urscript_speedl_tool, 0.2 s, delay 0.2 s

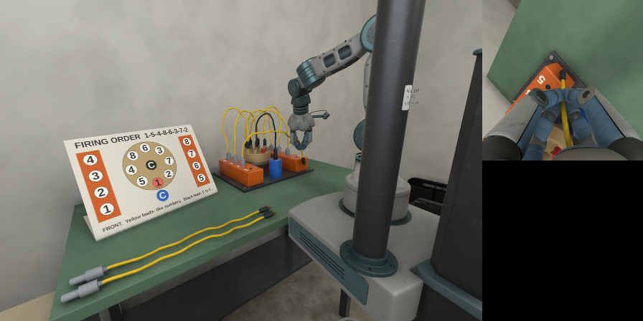R 256 207 934, 13 93 34, -83 29 -47, 1, tips 0 -7 160, 9 0 160, 0 12 158, -13 0 159. Base. Camera 355, -1 27 96, 100 5 0

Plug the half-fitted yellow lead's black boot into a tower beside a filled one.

speedl(in_tool([-0.141, 0.053, -0.166, -0.47, -0.13, 0.98]), a=5)
rq_move(255)
set_thumb([0.000, 0.000, 0.000])
set_index([0.000, 0.000, 0.000])
set_middle([0.000, 0.000, 0.000])
set_ring([0.000, 0.000, 0.000])
set_base([0.000, 0.000, 0.00])
